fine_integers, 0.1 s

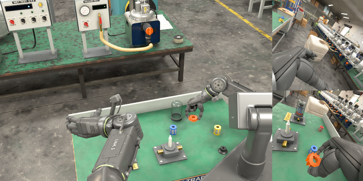R 488 -350 115, -12 21 -97, 88 48 -1, 25, tips 13 12 104, 13 63 105, 5 37 54, -8 35 48, -18 34 44. L 505 209 446, 84 -42 -34, -42 -90 8, 81, tips 13 10 103, 18 -89 104, 3 -89 105, -11 -90 102, -24 -88 86. Base. Camera -161 595 1058, 61 -55 -57, -69 -72 -3
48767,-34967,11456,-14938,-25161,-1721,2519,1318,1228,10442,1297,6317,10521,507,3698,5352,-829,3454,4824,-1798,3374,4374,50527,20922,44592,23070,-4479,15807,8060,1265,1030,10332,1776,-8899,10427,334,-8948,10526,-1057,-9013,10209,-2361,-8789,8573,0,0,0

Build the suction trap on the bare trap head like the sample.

48666,-30793,13670,-9556,-27493,-1188,1001,1467,3142,10116,1487,4518,10110,507,3774,5296,-831,3520,4755,-1792,3447,4303,50503,20936,44586,23049,-4482,15814,8060,1265,1029,10332,1775,-8898,10428,334,-8947,10526,-1057,-9014,10208,-2361,-8789,8573,0,-9,0
